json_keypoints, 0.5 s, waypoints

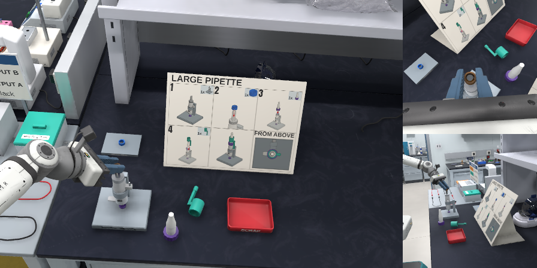R 529 -130 211, 58 -50 -65, -65 -76 0, 19. Camera -37 -391 977, 68 7 -73, 16 -98 6
{"arm": {"points": [459.2, -70.5, 288.3, 541.7, -115.0, 210.8, 516.2, -144.9, 210.9]}}

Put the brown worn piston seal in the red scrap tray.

{"arm": {"points": [479.0, -139.3, 317.6, 548.4, -197.7, 238.4, 533.6, -211.5, 238.2]}}
